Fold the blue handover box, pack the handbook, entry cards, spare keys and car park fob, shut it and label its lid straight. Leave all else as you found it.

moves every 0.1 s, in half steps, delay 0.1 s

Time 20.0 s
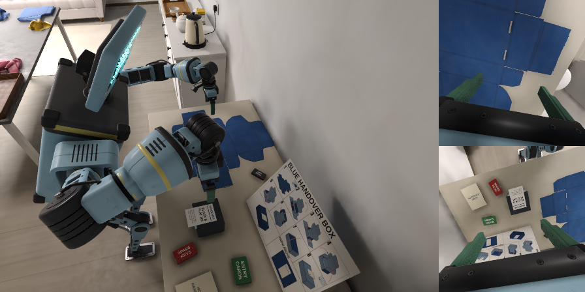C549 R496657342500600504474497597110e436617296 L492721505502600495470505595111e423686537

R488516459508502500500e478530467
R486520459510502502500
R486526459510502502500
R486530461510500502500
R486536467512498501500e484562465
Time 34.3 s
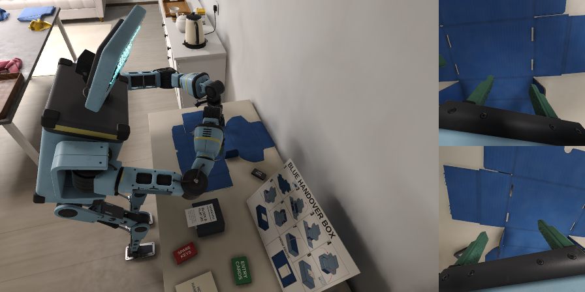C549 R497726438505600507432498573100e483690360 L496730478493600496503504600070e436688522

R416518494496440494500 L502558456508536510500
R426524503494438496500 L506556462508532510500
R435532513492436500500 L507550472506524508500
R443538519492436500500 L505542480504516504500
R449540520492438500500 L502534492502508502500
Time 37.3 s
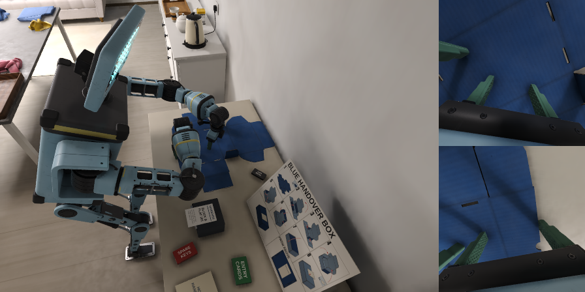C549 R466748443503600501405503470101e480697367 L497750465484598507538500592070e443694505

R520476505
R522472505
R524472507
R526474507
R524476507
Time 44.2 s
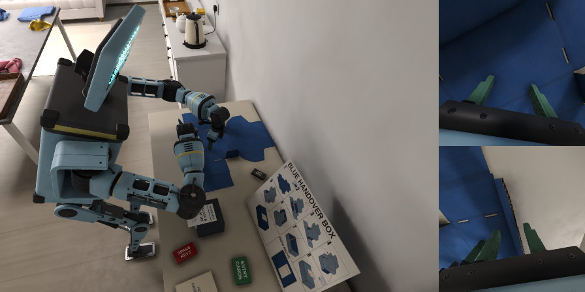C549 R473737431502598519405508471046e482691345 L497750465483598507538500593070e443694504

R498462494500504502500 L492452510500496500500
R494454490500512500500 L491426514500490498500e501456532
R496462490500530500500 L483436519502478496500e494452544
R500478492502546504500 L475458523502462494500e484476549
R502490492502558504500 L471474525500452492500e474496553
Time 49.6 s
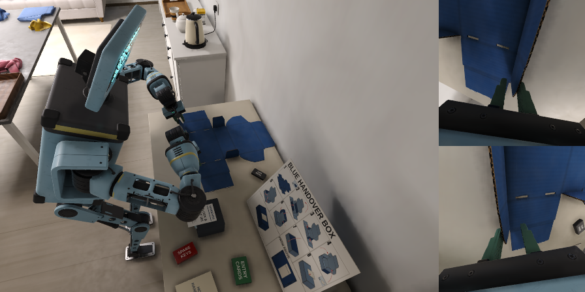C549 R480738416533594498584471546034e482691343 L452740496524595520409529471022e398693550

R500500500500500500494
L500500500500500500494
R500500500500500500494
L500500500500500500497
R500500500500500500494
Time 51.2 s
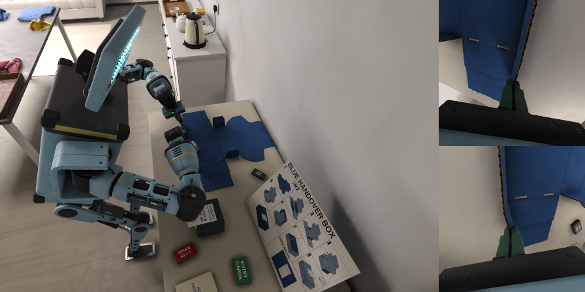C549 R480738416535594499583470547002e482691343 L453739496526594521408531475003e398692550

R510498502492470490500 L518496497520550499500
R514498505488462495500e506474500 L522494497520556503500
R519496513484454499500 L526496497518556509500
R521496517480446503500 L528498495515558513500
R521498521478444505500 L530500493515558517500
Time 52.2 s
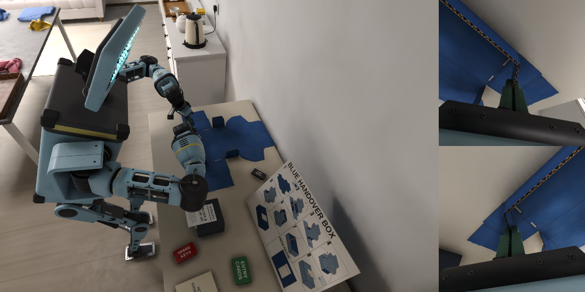C549 R487736425532595505512491599002e485679347 L466737492528595514433509573003e406686548

R505506526486440507500e503486516 L515506481509560512500e520486493
R501506526488440505500e503488516 L513506479508560510500e518486493
R497506524490440502500 L509506478508562508500e514488495
R493504524490438498500 L505506478508562504500
R489504523492438496500 L501504478508562502500
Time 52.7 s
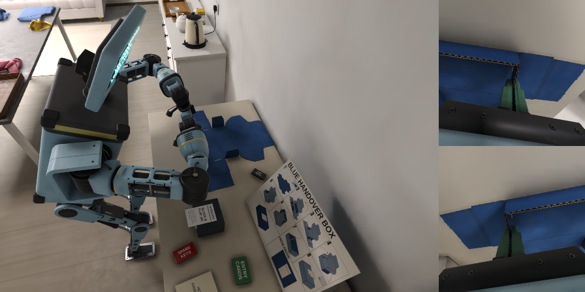C549 R487736432524597509458501591002e486675351 L470737486525597506481498598003e412683546

R485504521492438498500 L497506478508562502500
R483506519492438498500 L495506478510564502500
R483506517492438498500e501490512 L491506480508562502500
R481506515492438498500e501488512 L489506480508562502500
R478506511492440498500e500490508 L487506483508562504500
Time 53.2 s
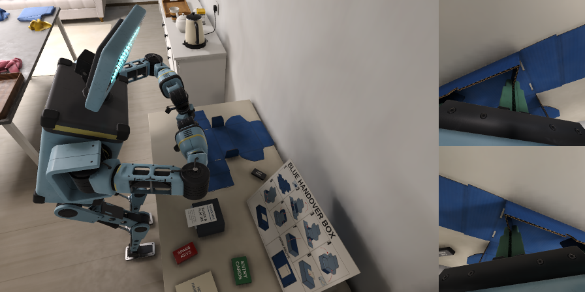C549 R482736438520597515416509553002e486673355 L469738479525597500537491593003e415682544

R478506507492442498500 L485506485508560504500
R480506505492446498500 L485506489508554502500
hold
R506504496502506500500 L500502508498494500500
R518502493506536502500 L509502518494466498500e492498506
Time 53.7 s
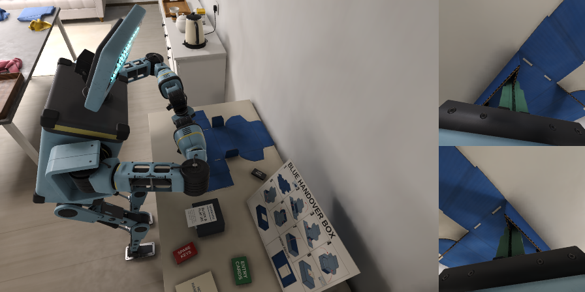C549 R478737440515598516402513517002e486671357 L466738475522597496570487571003e416680544

R524502489508552504500 L513500525494448498500
R525502485508558504500e499506488 L513500529492442498500
R525502483508560502500 L509500530492440498500
R523502481508560502500 L507502530492440498500
R521502479508560502500 L503502530492440498500
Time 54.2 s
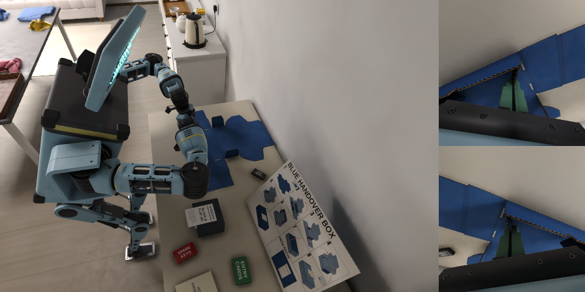C549 R483736438520597514419508559002e486673355 L469738480525597500532492594003e415681545

R519502475508560502500 L501502530492440498500
R515502475508558502500e499504482 L499502530492440498500
R513502477506550502500 L499502526494448498500
R509502482504536500500 L499502520496462498500
R507502488502522500500 L501502512498478498500
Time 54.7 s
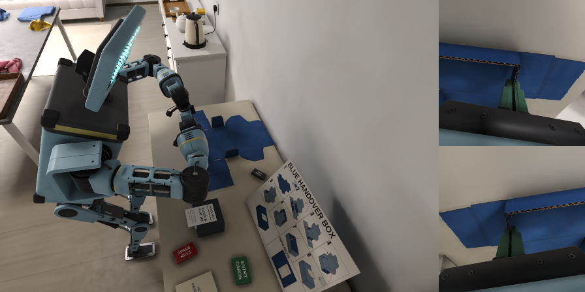C549 R487736432524597509464501593002e486675352 L470737487525597507476499597003e412684546

hold
L500502504500498500500
hold
R504502498500500498500
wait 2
R504502498500500498522 L500502502500500500522
Le498494502
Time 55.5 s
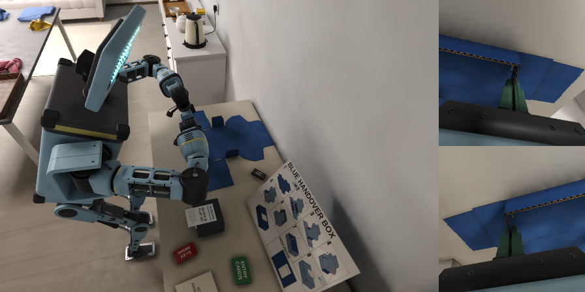C549 R487736431524597508470500595002e486676351 L469737488525597508469500595003e411684546

hold
L502500502
hold
L500500500
R498494500 L498494500
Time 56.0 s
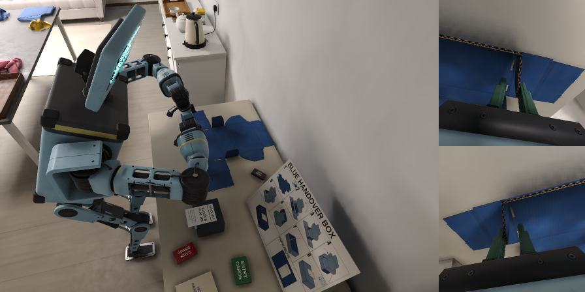C549 R488736431525597508470500595024e486675351 L470738488524597508469500595025e411683546

R496484500 L498484498
R496468498500500502512 L496468500500500500512
R498450494 L494450502498500502500
R507448484500498508540 L495448516496500508540
R525464469499498518540 L500464540491500516540
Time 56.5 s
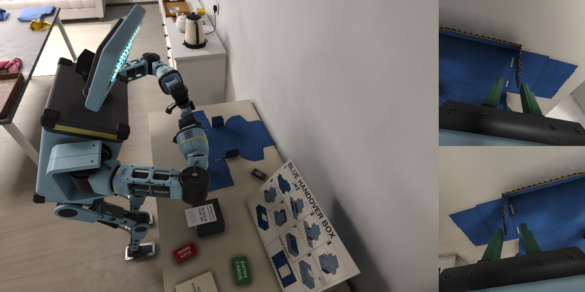C549 R487730430524597508470500595036e486672350 L469731488524597508469500595037e411681547

R544488454497498526540 L503488564487498523540
R555512441495498532540 L506512582485498527540
R555536435497498528531 L504534586487500525531e469500515
R547554434499498516500 L498554582493500516500e467506516
R535566436498498506500e488524459 L493564570e465512514
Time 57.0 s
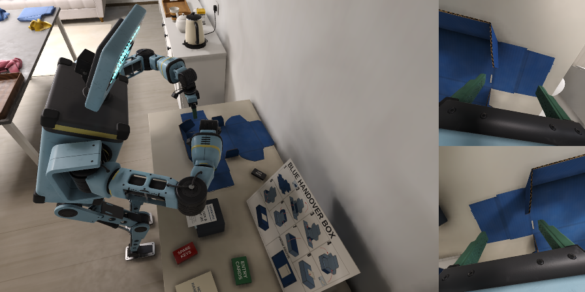C549 R499728418501600506468495595108e485673338 L469730506504600496468505595109e403678551

R526566447498500502500e486522463 L491566558
R518556461e489522474 L494558544500500500500
R511548475e493520486 L497548526
R505538488 L499538512
R500532496 L498530502
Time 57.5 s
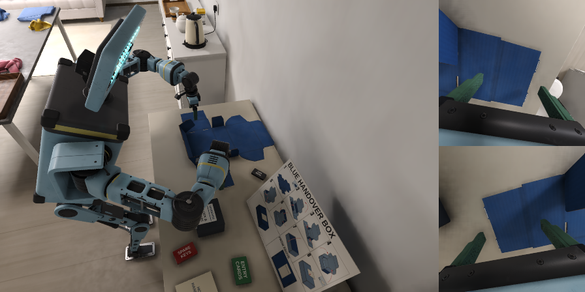C549 R506744405498600505468495595110e482679330 L467746520501600495468505595111e396682554

R500524502 L500522500
R500514502 L502516500
R500508500 L500510500
R500506500
L500506498
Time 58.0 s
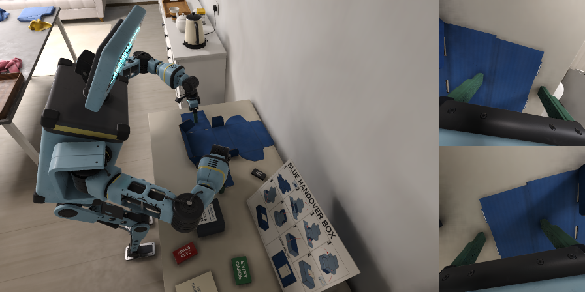C549 R506749405498600505468495595110e482682330 L467751520501600496468505595110e396684553

hold
hold
R500506502 L500506496
R498506504 L502506494
R496506510 L503506488
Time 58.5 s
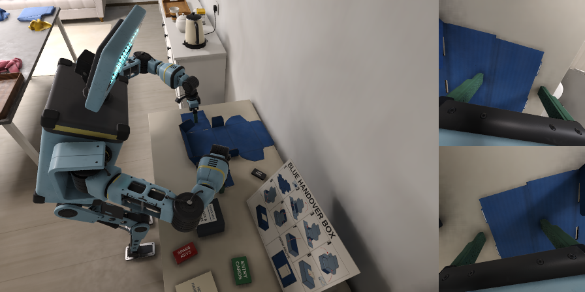C549 R506750405499600504468496595110e482682331 L467751520501600497468504595111e397684553

R497506516 L503506482
R495506520 L505506478
R493504520 L505506478
R493504518 L505504480
R495504516 L505504480494498498500
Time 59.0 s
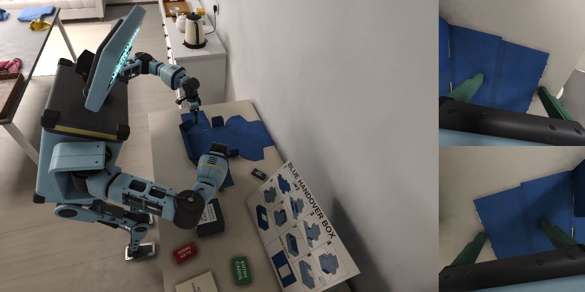C549 R505750408499600503468497595110e482682333 L468751517501600497468503595111e399684552

R495506514
R497504512 L503504488
R496502510 L502502490
R496498508 L502498490
R496492508 L502492490
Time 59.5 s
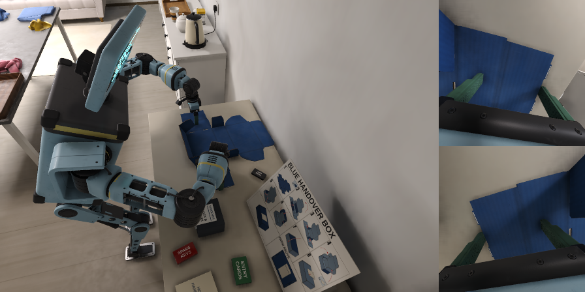C549 R505750409499600503469497595110e483682335 L468751516501600497467503594111e399685552

R496486510 L502486492
R496480510 L504482490
R496478510 L504480490
R497478512 L503478486
R495476514 L503476484
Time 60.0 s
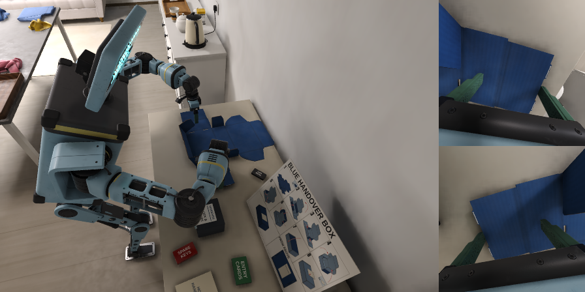C549 R505746409499600503468496595110e483681334 L468748516501600496467504594111e399684552

R493474518 L505474482
R493472520e504484508 L507472480
R491472524e505482512 L507472476
R491474526 L509474474
R489476529 L509476470
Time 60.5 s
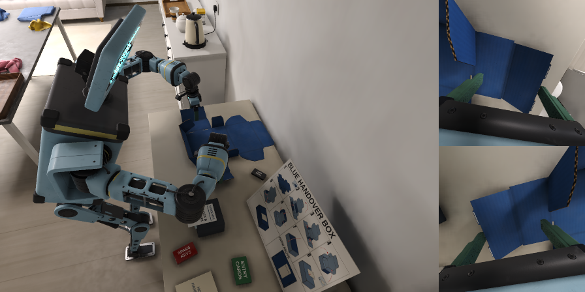C549 R504738412499600503468497595110e484677336 L469739513501600497467503594111e401681552

R489480531 L509480470
R493484522506498502500 L507486478494502498500
R496490510508498502494 L504490490492502498494
R503496488510500504500 L496496510490502496500
R509502472512500503494 L491500528490500496500
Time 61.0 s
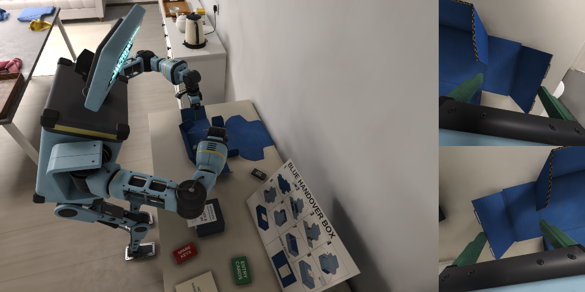C549 R502734415499600504468496595106e484675338 L470735509501600495467505594111e403680551

R512508461514500503500 L488508539488500497494
R514512457514500503494 L486514543486500495500
R512522459514500505500 L486522541486500495494
R510530465514500505494 L490530535486500495500
R507540478512500505500 L493538522488500497494
